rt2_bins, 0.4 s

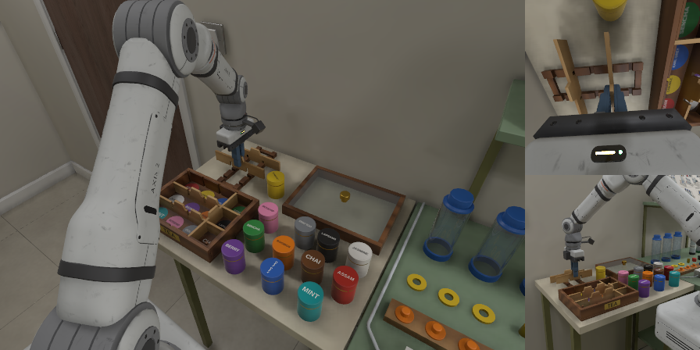R 606 279 57, 0 0 -100, -100 -5 0, 5. Base. Camera 53 -271 627, 60 50 -63, 61 -79 -5

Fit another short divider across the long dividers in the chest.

0 107 132 169 128 127 172 255 128 128 128
